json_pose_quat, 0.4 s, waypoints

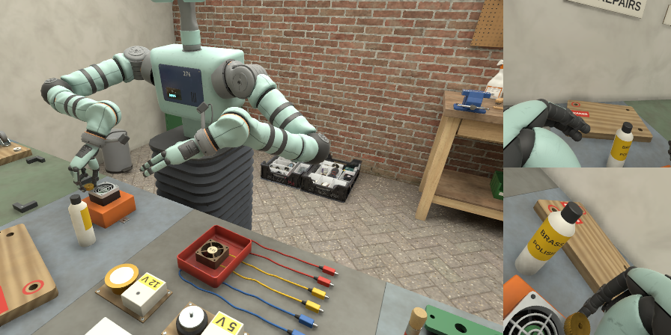R 478 -17 100, -1 1 -100, 100 -6 -1, 10, tips 13 24 104, 14 54 105, 6 38 52. L 434 228 218, 1 -82 -58, -100 -1 0, 73, tips 13 4 105, 18 -82 106, 4 -82 105. Base. Camera 889 740 544, -78 -44 -45, -50 86 3
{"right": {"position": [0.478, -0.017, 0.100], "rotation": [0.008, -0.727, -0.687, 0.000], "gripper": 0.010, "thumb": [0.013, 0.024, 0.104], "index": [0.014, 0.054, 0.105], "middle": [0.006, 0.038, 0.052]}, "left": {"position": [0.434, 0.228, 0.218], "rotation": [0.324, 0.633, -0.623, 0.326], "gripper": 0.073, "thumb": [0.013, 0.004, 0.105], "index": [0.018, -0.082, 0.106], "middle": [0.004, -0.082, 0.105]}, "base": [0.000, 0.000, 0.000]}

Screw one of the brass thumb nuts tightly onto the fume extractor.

{"right": {"position": [0.479, -0.015, 0.100], "rotation": [0.000, -0.855, -0.518, 0.000], "gripper": 0.009, "thumb": [0.013, 0.023, 0.104], "index": [0.014, 0.055, 0.105], "middle": [0.006, 0.038, 0.053]}, "left": {"position": [0.435, 0.229, 0.218], "index": [0.018, -0.082, 0.105]}}
